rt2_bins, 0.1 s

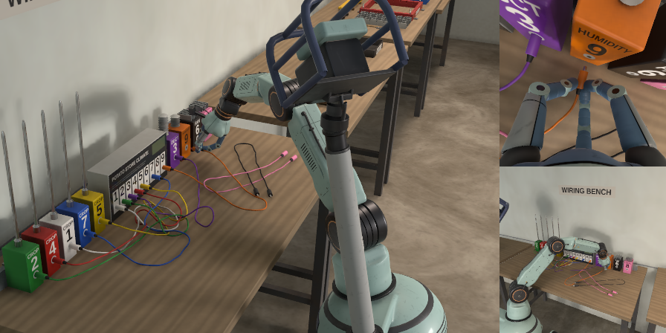R 579 -370 47, 49 0 -87, -14 -99 -8, 5, tips 0 -16 145, 7 5 146, -3 6 142. Base. Camera -301 1491 1005, 32 -84 -45, -93 -37 3

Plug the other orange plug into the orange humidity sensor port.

0 131 128 128 129 127 127 230 128 128 128 128 128 128 128 128 128 128 128 128
